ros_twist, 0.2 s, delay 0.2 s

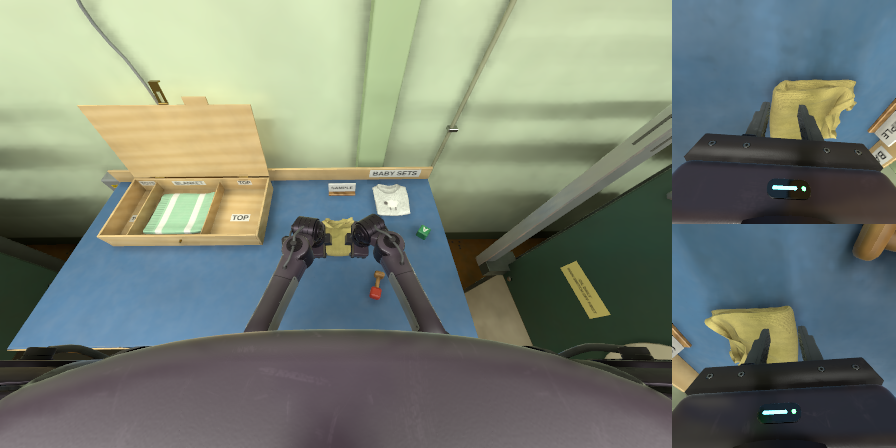R 488 -59 58, 21 17 -96, -98 3 -20, 40. L 488 43 57, 21 -17 -96, 98 4 21, 40. Base. Head 0 57. Camera 125 0 785, 54 0 -84, 0 -100 0

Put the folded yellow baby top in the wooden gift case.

right_twist: {linear: {x: 0.004, y: -0.004, z: -0.050}, angular: {x: 0.00, y: -0.02, z: -0.02}}
right_gripper: {position: 0.040}
left_twist: {linear: {x: 0.008, y: -0.001, z: -0.049}, angular: {x: -0.02, y: 0.01, z: 0.00}}
left_gripper: {position: 0.040}
cmd_vel: {linear: {x: 0.000, y: 0.000}, angular: {z: 0.00}}
head: {pan: 0.00, tilt: 0.00}
